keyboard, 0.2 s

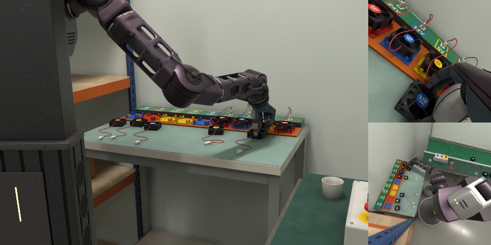R 234 359 1239, 0 100 0, 50 0 87, 49, tips 13 6 105, 20 67 105, 5 68 106, -8 34 55, -18 32 50. Base. Camera 379, -1 25 97, 100 3 0

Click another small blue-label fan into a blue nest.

> x18 thumb 1 15 -3 index -1 -6 -1 middle 0 -7 -2 ring 0 0 -1 little 1 1 -2
